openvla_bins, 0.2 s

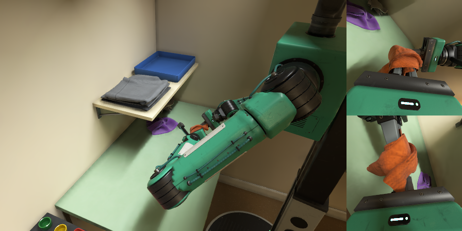R 131 82 1232, -76 56 34, -60 -80 -2, 7. L 128 86 1184, 25 -22 94, 84 -44 -33, 13. Base. Camera 953, 2 -83 -56

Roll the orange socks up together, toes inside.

128 128 129 128 128 128 11 125 130 120 132 126 140 30 128 128 128
